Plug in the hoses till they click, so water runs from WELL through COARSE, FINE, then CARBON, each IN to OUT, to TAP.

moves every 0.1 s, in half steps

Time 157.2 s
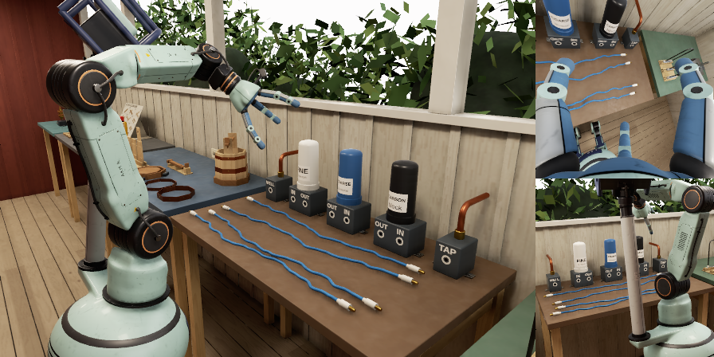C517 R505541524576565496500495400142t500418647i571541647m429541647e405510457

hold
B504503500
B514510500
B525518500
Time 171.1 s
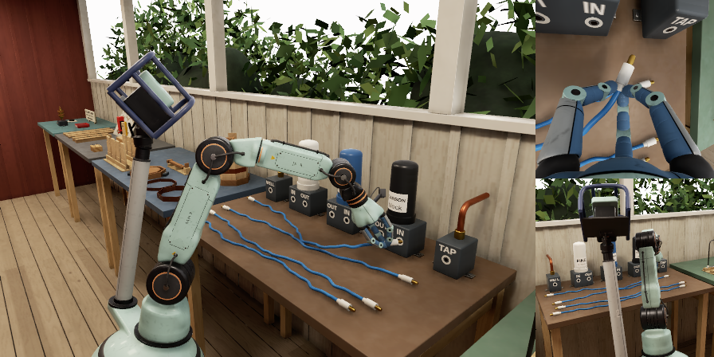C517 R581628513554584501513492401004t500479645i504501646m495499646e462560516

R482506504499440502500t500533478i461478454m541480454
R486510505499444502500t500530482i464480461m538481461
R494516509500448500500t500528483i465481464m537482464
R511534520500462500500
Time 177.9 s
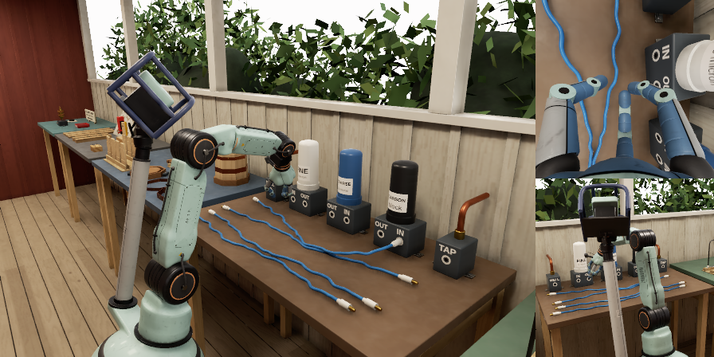C517 R510623613502586550599493508019t500464647i512507647m498501643e447556518

R446518622504472501500
R446518622504472501500
R448520623502474501500
R452522618502476501500
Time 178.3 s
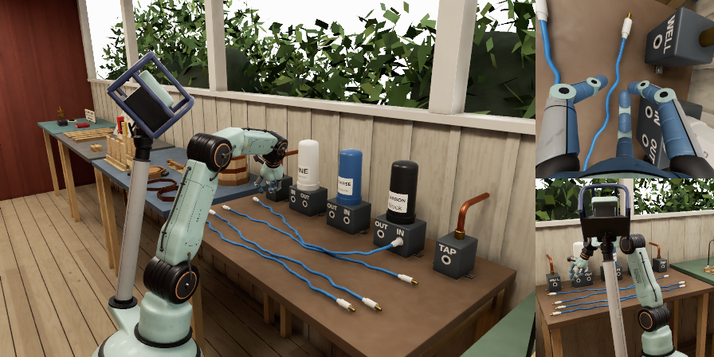C517 R499627638492586550596493528019t500464647i512507647m498501643e456562532

R453526612504476501500
R459530597504478501500
R466534580502482501500
R475532562502486501500
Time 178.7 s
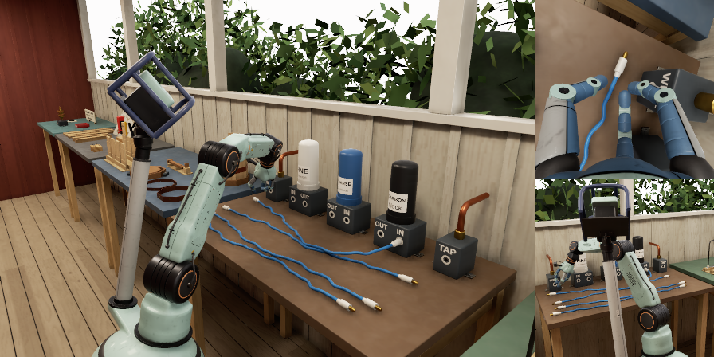C517 R491632656485586549591493541019t500464647i512507647m498501643e460571548

R482526543502490501500
R490514522502494501500
R495508511
hold
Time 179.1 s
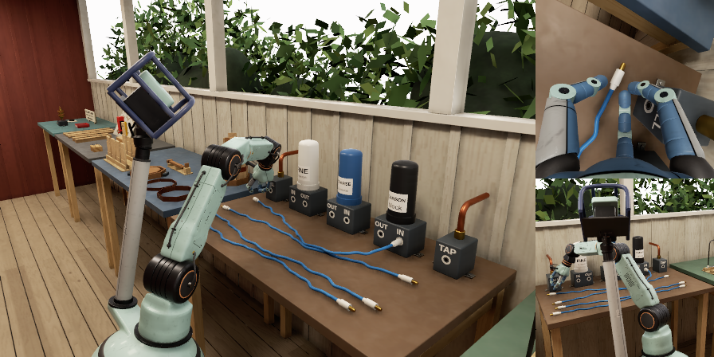C517 R488636662482585549589493545019t500464647i512507647m498501643e461576553

R499500502
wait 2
R506514500
R511528499
R509538498
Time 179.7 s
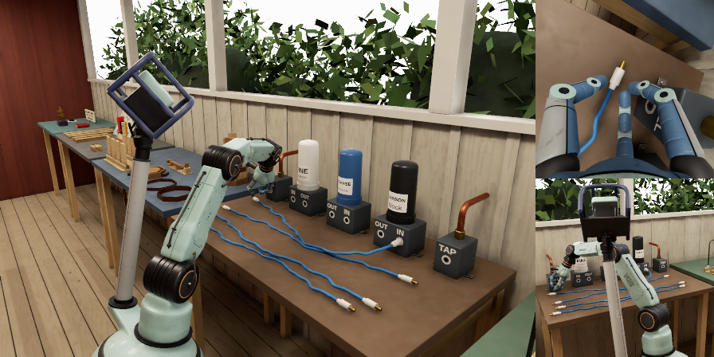C517 R489639662482585549589493545019t500464647i512507647m498501643e462576554

R504540499501498502500
R504534501
R502526499500500500500
R501514498
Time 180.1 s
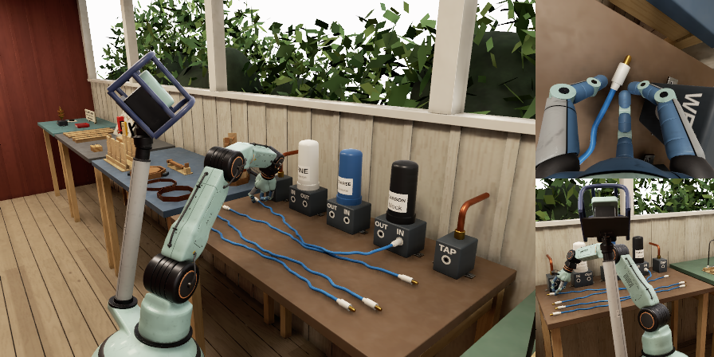C517 R490646662481585549589493546019t500464647i512507647m498501643e463577555

hold
Rt500501499
hold
Rt500505500i495498500m498501504
hold
R498502499t500504501i495497500m499500503
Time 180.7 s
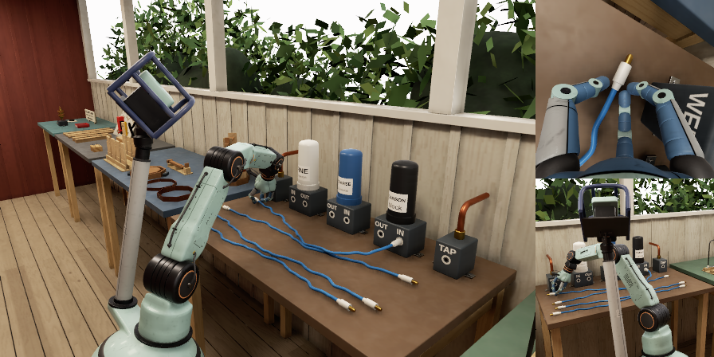C517 R490647662481585549589493546016t500468647i510506647m496502646e463577555

Rt500505500i495497499
R498504499t500505500i494497499
R498506499t500506500i495497499
R498506499t500506500
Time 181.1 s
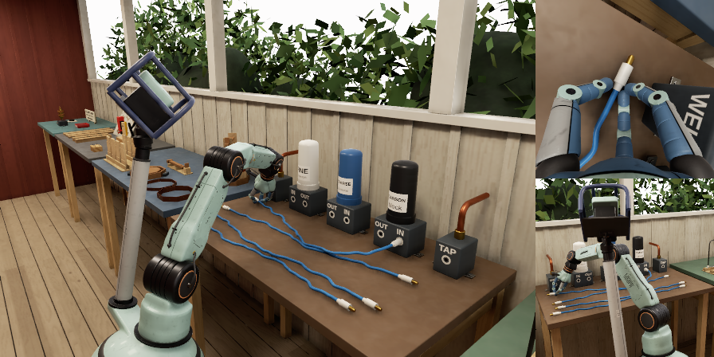C517 R489647662481585549589493546012t500473647i507504648m494501647e463577554

R500508500t500506500
R500508500t500506499
Rt500502500i496498498m503500499
Rt500516493i477487484m521489485
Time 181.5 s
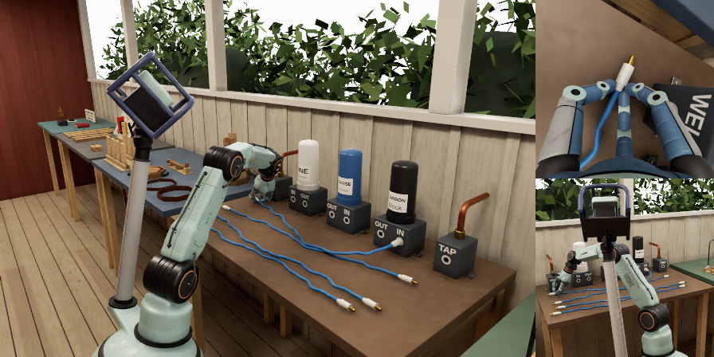C517 R489647661481585550589493546009t500477647i507504648m495502647e463577554

Rt500530483i462478463m536481465
Rt500539472i456475444m543477445
Ri458476446m543478446
Rt500537473m543479447
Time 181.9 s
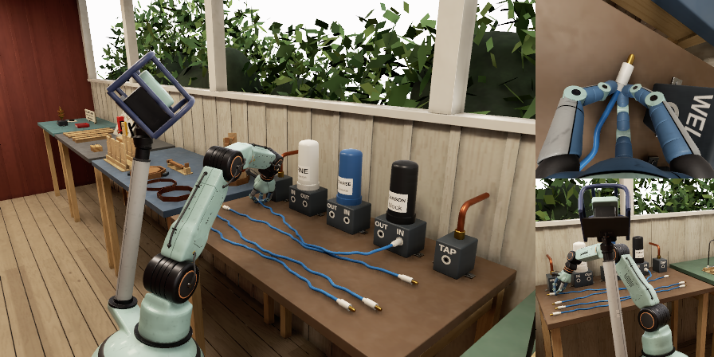C517 R489647661481585549589494546004t500479646i504501646m495499646e463577554

Rt500537474i459477447
hold
R501502502
R500482500501504498500
R501454498501508498500
